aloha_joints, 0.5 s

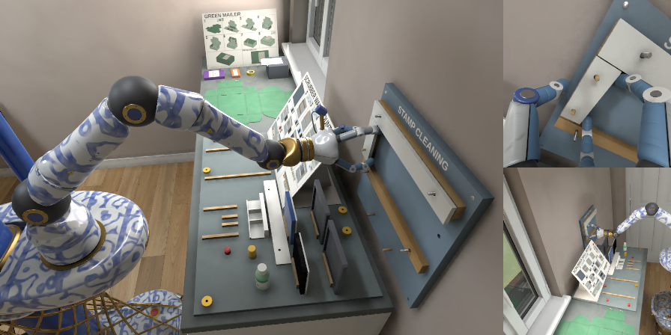R joints -6 46 1 87 3 -43 87, 835 89 309, 100 9 0, 9 -100 0, 82, tips 0 -39 148, 46 27 146, -47 27 146. Torso joints 591. Base. Camera 514 -517 801, 3 74 -67, 100 -8 -4
[-0.111, 0.795, 0.020, 1.519, 0.053, -0.747, 1.515, 0.57, 0.000, -0.039, 0.148, 0.046, 0.027, 0.146, -0.047, 0.027, 0.146, 0.591, 0.000, 0.000, 0.000]

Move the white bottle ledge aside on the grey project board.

[-0.152, 0.635, -0.027, 1.774, 0.028, -0.755, 1.461, 0.56, 0.000, -0.036, 0.147, 0.046, 0.027, 0.146, -0.047, 0.028, 0.147, 0.591, 0.000, 0.000, 0.000]
